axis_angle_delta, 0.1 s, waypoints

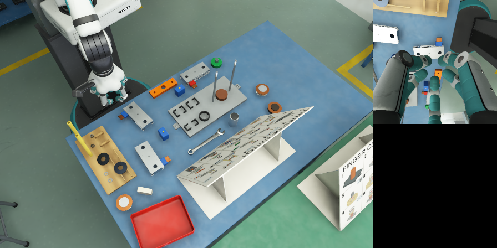R 457 -134 229, -12 2 -99, -59 80 9, 27, tips 0 -22 146, 20 -7 147, 12 17 146, -13 18 146, -20 -7 147. Base. Camera 1035 -326 1025, -36 33 -87, 67 74 0

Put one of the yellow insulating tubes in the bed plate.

position: 0.8 -8.6 -1.1; rotation: -0.14 -0.23 -0.96 14.1; gripper: 2.8; thumb: 0.0 0.0 0.0; index: 0.0 0.0 0.0; middle: 0.0 0.1 0.0; ring: -0.1 0.1 0.0; little: 0.0 0.0 0.0
base: -0.1 0.0 0.0
